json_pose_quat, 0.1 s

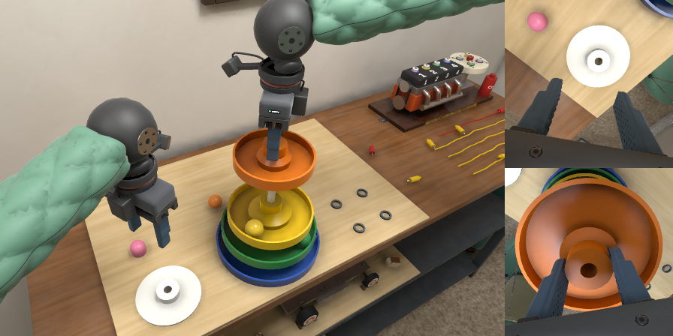R 645 -254 282, 0 0 -100, 50 -86 0, 43. L 724 -20 188, 0 0 -100, -98 -18 0, 54. Camera 346 165 686, 48 -57 -67, -75 -66 3
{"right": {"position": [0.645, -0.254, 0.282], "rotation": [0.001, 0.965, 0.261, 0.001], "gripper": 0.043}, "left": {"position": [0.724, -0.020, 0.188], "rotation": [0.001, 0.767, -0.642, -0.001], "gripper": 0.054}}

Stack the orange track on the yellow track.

{"right": {"position": [0.639, -0.248, 0.273], "rotation": [-0.001, 0.966, 0.260, 0.000], "gripper": 0.032}, "left": {"rotation": [0.001, 0.767, -0.642, 0.000]}}
